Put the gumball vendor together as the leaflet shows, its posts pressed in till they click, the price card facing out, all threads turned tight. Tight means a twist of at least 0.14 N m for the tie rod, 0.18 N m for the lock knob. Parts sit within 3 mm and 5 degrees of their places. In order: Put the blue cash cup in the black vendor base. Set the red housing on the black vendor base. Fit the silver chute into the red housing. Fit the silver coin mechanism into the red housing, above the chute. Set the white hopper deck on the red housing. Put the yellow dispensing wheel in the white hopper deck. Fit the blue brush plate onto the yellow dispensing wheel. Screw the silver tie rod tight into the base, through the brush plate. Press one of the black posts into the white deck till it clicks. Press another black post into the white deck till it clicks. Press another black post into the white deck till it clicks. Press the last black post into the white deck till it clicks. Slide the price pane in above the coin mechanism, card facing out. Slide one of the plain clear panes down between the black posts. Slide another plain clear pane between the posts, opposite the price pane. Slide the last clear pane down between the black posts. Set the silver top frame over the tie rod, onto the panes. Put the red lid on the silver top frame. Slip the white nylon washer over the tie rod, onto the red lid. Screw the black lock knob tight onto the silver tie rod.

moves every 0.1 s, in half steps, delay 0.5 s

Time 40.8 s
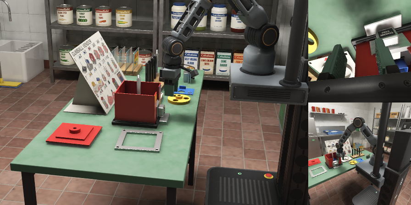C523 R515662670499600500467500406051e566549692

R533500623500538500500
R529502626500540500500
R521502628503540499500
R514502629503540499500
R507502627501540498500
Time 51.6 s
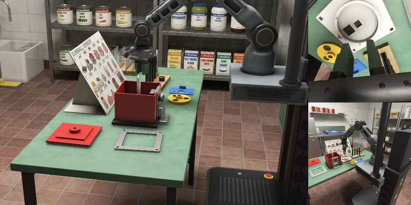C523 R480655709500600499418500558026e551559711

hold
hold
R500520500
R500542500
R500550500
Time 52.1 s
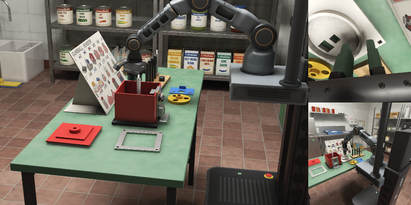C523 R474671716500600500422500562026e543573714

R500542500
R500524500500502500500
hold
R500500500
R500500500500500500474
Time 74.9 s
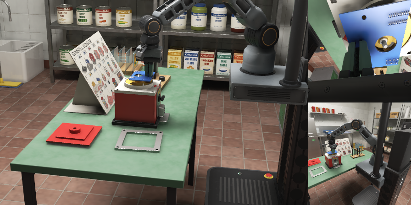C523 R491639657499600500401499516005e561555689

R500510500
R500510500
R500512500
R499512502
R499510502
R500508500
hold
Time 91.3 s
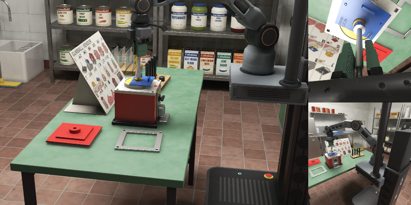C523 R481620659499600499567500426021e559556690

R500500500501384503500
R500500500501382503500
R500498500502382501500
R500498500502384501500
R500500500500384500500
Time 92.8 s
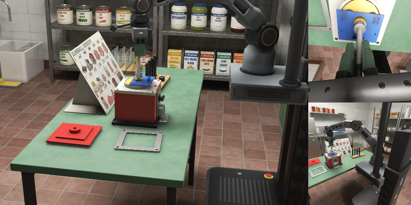C523 R481619659499600499487500599011e559556690

R500500500498616499500
R502500501498616499500
R501500503498616499500
R501500503498616499500
R501500503498618499500
R503500504497618501500
R503500504497616501500
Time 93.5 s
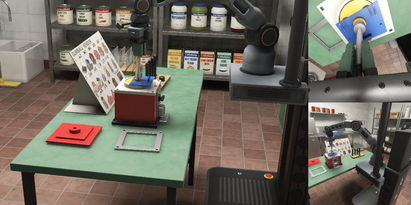C523 R481619658499600500563501578011e559556690

R503500504497616501500
R503500504497618501500
R505500503498618499500
R505500503498616499500
R505500503498616499500
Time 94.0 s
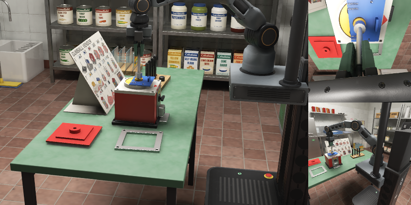C523 R480620658499600500599501489011e558557690

R505500503498618499500
R505500503498618499500
R506500501498616499500
R506500501498616499500
R506500501498618499500
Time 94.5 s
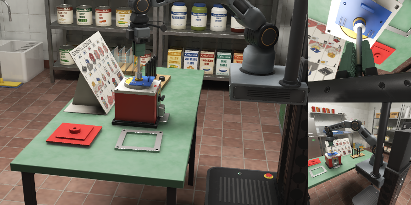C523 R480620658499600500524500403011e558557690

R504500500496618498500
R505500498496616500500
R505500498497616501500
R504500497497616501500
R503500499497616501500
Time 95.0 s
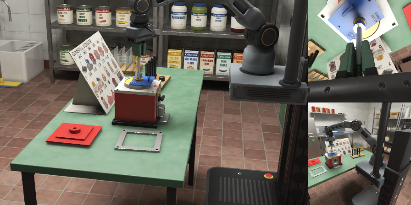C523 R480620659499600500423499436011e558557690

R503500499497616501500
R503500499497610501510
R501500498497570501500
R501500498498520499500
R501500498500458500500
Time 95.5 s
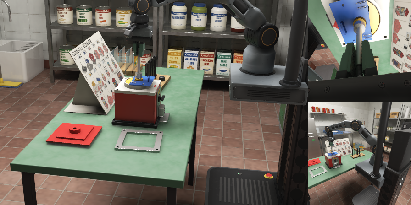C523 R480620659499600500405499530011e558557690

R500500500499408502500
R500500500499386502500
R499500502502384501500
R499500502502384501500
R500500500500384500500
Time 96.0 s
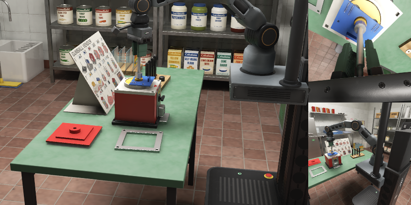C523 R481620658499600500431500572021e558557690

R500500500500384500500
R500500500500384500500
R500500500499382502500
R500500500501382503500
R502498501502384501500
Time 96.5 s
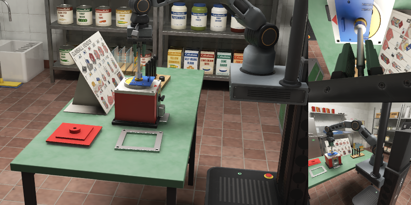C523 R481620659499600499404499472021e559556690

R500498500502384501500
R500500500500384500500
R500500500500384500500
R500500500502384501500
R500500500502384501500
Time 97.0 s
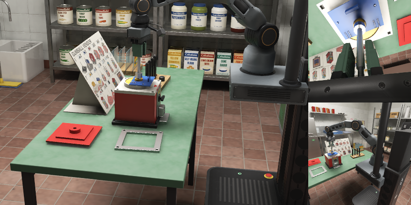C523 R481620659498600499472499404021e559556690

R500500500502384501500
R500500500500384500500
R500500500500384500500
R499500502499384502500
R499500502501384503500
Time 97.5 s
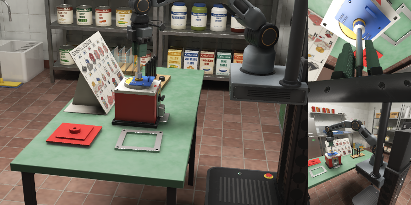C523 R481620659499600499573500432021e559556690

R502500501502384501500
R501500498502384501500
R500500500500384500500
R500500500500384500500
R500500500499390502479
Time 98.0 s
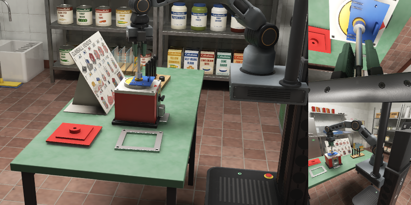C523 R481620659499600499594501535021e558556690

R500500500499430502500
R499498502502474501500
R499498502502494501500
hold
R502500501
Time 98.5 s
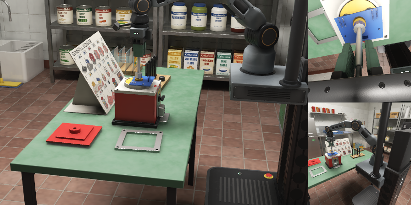C523 R481620659499600499511501599021e558556690

hold
hold
hold
R502500501498550499500
R502500501498598499500
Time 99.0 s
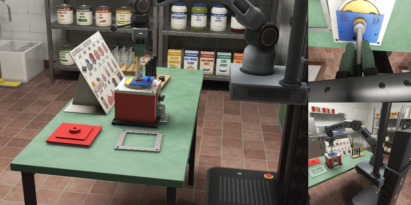C523 R481620659498600500489500599011e559556690

R502500501498616499500
R502500501498618499500
R502500501496618498500
R502500501496618498500
R501500503496620498500
R503500504497620501500
R503500504497618501500
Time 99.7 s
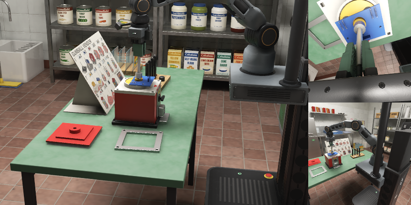C523 R481620658498600500546501589011e559556690

R503500504498618499500
R504500502498618499500
R505500503498618499500
R505500503498620499500
R505500503498620499500
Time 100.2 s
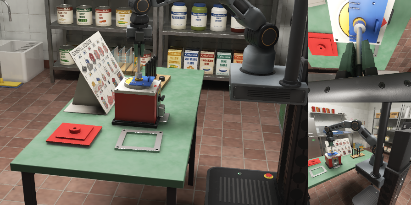C523 R480620658499600500599501488011e558557690

R505500503498618499500
R506500501498618499500
R506500501498618499500
R506500501498618499500
R504500500498618499500
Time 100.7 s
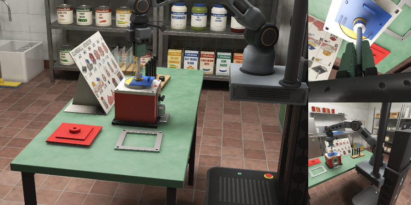C523 R480620658499600500543500410011e558557690

R504500500498618499500
R504500500496620500500
R504500500496620500500
R503500499497618501500
R503500499498618499500
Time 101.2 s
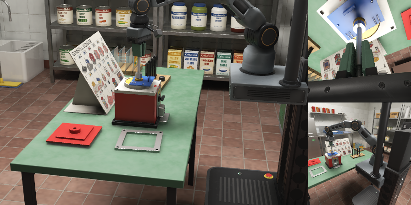C523 R480620659499600500430499428011e558557690

R503500499497618501500
R503500499497610501510
R503500499498570499500
R503500499500520500500
R503500499500460500500
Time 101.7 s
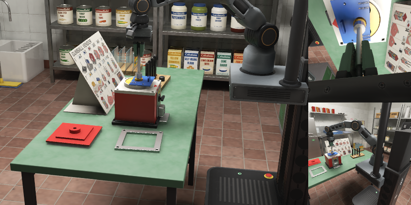C523 R480620659499600500405499531011e558557690

R500500500500410500500
R497500501500388500500
R500500500500384500500
R500500500499382502500
R500500500499382502500
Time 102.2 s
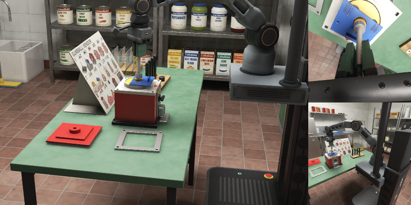C523 R481620659499600500441500581016e559556690

R500500500502384501500
R500500500502384501500
R500500500500384500500
R500500500500384500500
R500500500502384501500
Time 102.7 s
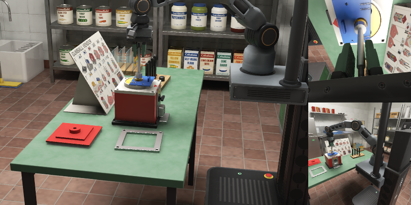C523 R481620659499600499401498483021e559556690

R500500500502384501500
R500500500502384501500
R500500500500384500500
R502498501500384500500
R501500503499384502500
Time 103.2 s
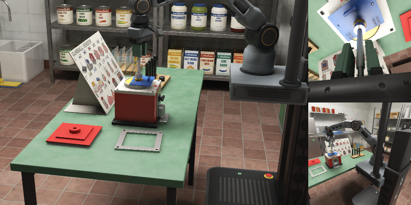C523 R481620659499600499470499404021e558556690

R499500502501384503500
R500500500502384501500
R501500498502382501500
R500500500502382501500
R500498500502384501500
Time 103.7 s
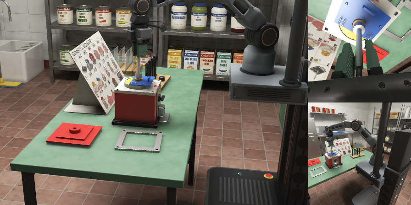C523 R481620659499600499564500423021e558556690

R500500500500384500500
R500500500500384500500
R499500502500384500500
R500500500501384503500
R500500500501392503479
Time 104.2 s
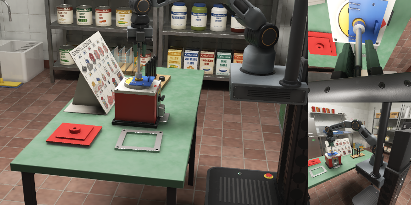C523 R481620659499600499597501523021e559556690

R500498500500430500500
R500500500500472500500
hold
hold
hold
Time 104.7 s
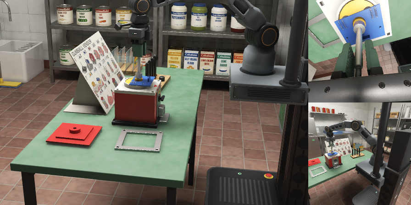C523 R481620659499600499523501597021e559556690

hold
R500500500498550499500
R500500500498600499500
R502500501498614499500
R502500501498616499500
R501500503496616498500
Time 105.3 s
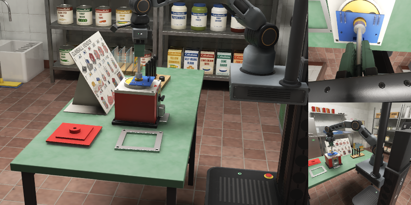C523 R481620659498600499491500600011e559556690

R501500503496616498500
R501500503498618499500
R503500504498618499500
R503500504497616501500
R503500504497616501500
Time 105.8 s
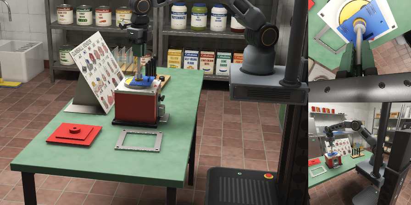C523 R481620658498600500566501575011e559556690

R504500502497616501500
R505500503498618499500
R505500503498618499500
R505500503498616499500
R505500503498616499500
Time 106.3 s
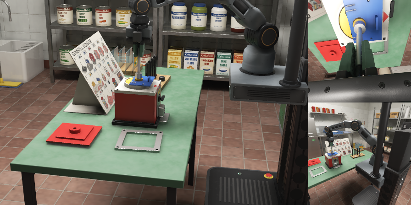C523 R480620658499600500594501465011e558557690

R506500501498616499500
R506500501498616499500
R506500501498616499500
R504500500498618499500
R504500500497618501500
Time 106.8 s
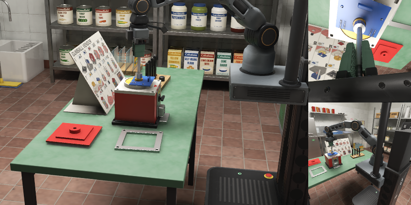C523 R480620659499600500510500400011e558557690

R505500498496616500500
R505500498496616500500
R504500497497616501500
R503500499498616499500
R503500499497616501500
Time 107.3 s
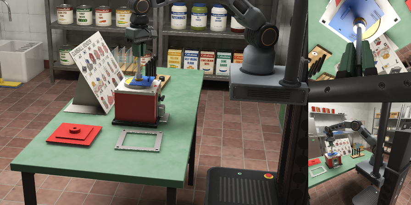C523 R480620659499600500415499447011e558557690

R503500499497608501510
R501500498498570499500
R501500498500520500500
R500500500499462502500
R500500500499416502500
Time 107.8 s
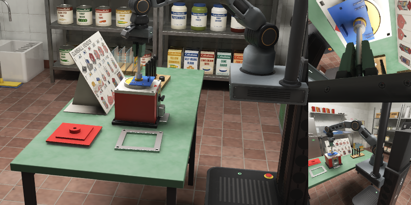C523 R480620659499600500415499552011e558556690

R500500500500396500500
R500500500502392501500
R500500500502392501500
R500498500500394500500
R500500500500394500500
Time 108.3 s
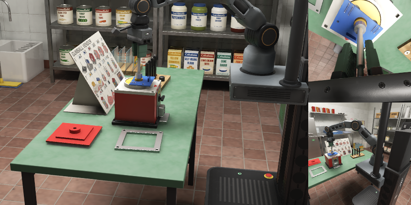C523 R481621659499600499427500568021e559556690

R499500502500394500500
R500500500502394501500
R500500500502392501500
R502500501500392500500
R501498503500394500500
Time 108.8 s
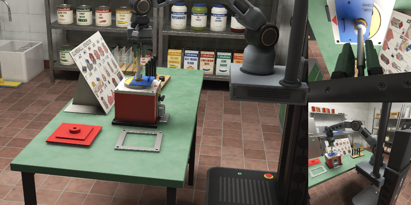C523 R481620658499600499401499483021e558556690

R500500500500394500500
R500500500502394501500
R500500500501394503500
R500498500500392500500
R500500500500392500500
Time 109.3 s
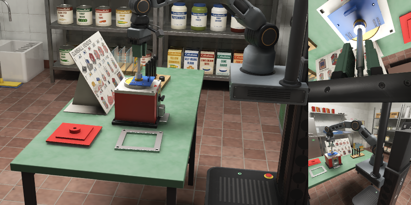C523 R481621659499600499472499404021e559556690

R500502500500400500479
R500500500502436501500
R500500500502476501500
R500500500500494500500
hold
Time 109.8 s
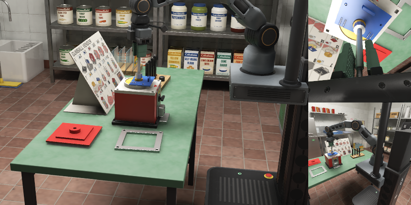C523 R481620659499600499559500419021e559556690

hold
hold
hold
hold
R503498499500544500500
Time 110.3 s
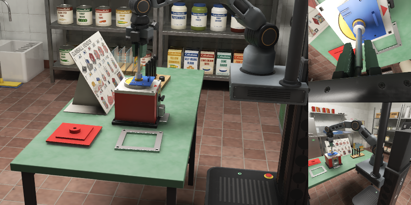C523 R480621659499600499591501458012e558557690

R503498499500588500500
R503498499498602499500
R502498501498602499500
R502500501498602499500
R502500501498604499500
R502500501498604499500
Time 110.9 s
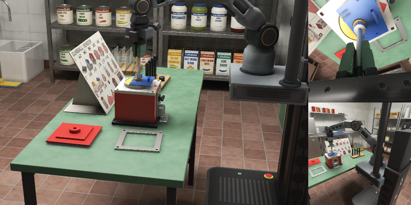C523 R480621659499600499579501439012e558557690

R502500501498602499500
R502500501498602499500
R502500501498604499500
R502500501497604501500
R502500501497604501500
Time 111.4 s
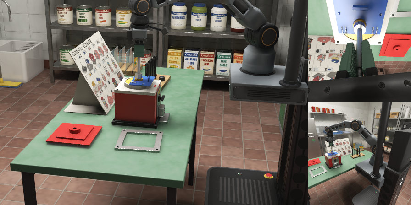C523 R480621659499600500495500400012e558557690

R502500501497604501500
R501500503497598501500
R503500504497562501500
hold
R503500504499506502500
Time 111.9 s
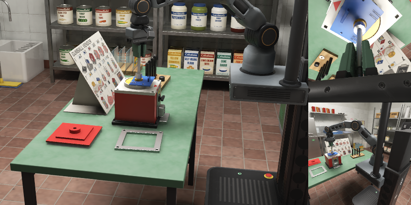C523 R481621658499600500415499447012e558557690

hold
R502498501500500500500
hold
hold
hold
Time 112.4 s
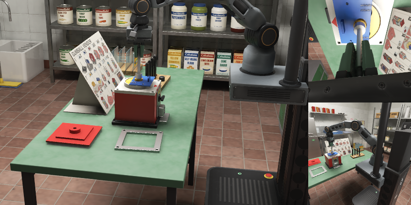C523 R480621658499600500400499499012e558557690

hold
hold
hold
hold
R502500501500500500511
R502500501500502500500
R504500502499502502500
R503500504499502502500
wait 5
